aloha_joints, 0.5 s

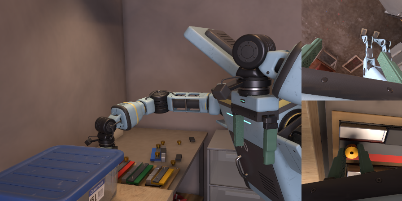R joints 112 43 -103 75 -86 78 45, 585 -324 60, 0 0 -100, -23 -97 0, 23. L joints 169 73 -108 119 -56 115 -129, 311 368 365, 0 1 -100, 0 -100 -1, 110. Torso joints 454. Base. Camera 653 941 589, -20 -96 -17, -98 21 -3
[2.947, 1.279, -1.886, 2.082, -0.976, 2.004, -2.253, 1.00, 1.950, 0.745, -1.799, 1.306, -1.505, 1.364, 0.785, 0.21, 0.454, 0.000, 0.000, 0.000]

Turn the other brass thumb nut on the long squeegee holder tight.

[2.952, 1.279, -1.883, 2.080, -0.973, 2.007, -2.252, 1.00, 1.975, 0.743, -1.834, 1.312, -1.488, 1.350, 1.848, 0.15, 0.453, 0.000, 0.000, 0.000]
